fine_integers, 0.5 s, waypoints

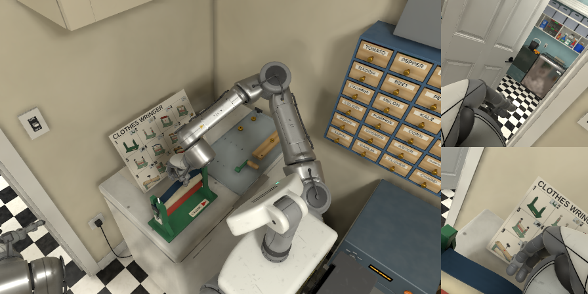R 510 -53 210, -2 1 -100, 100 7 -2, 39, tips 14 23 134, 26 78 136, 7 78 136, -11 43 71. L 606 422 376, 62 -65 -44, -69 -72 7, 104, tips 9 10 133, 25 -112 135, 6 -113 135, -11 -113 131. Base. Camera -74 335 1124, 47 -49 -73, -71 -70 1
50962,-5283,21041,-21315,-22783,167,3886,1407,2317,13404,2566,7807,13556,716,7839,13581,-1080,4317,7135,60558,42174,37569,21867,-8287,13201,10370,877,991,13309,2491,-11244,13485,649,-11257,13531,-1139,-11319,13131,0,0,0

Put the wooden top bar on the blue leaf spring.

50893,-7650,27703,-24057,-19875,101,6329,1183,1170,13406,2568,9099,13560,718,8959,13583,-1080,4318,7146,60517,42222,37581,21876,-8298,13203,10370,877,987,13310,2492,-11248,13484,649,-11251,13532,-1139,-11318,13131,8,-12,-2
